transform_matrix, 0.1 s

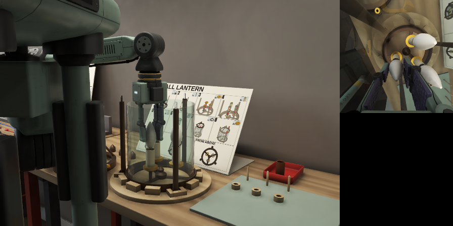R 455 -189 156, 0 0 -100, 65 -76 0, 33. Base. Camera -378 -348 367, 98 12 -18, 12 -99 0
matrix: 0.762 0.647 0.003 0.455 0.647 -0.762 0.000 -0.189 0.002 0.002 -1.000 0.156; gripper: 0.033
base: 0.000 0.000 0.000

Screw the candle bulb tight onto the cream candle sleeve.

matrix: 0.784 0.620 0.003 0.455 0.620 -0.784 0.000 -0.188 0.002 0.002 -1.000 0.156; gripper: 0.028
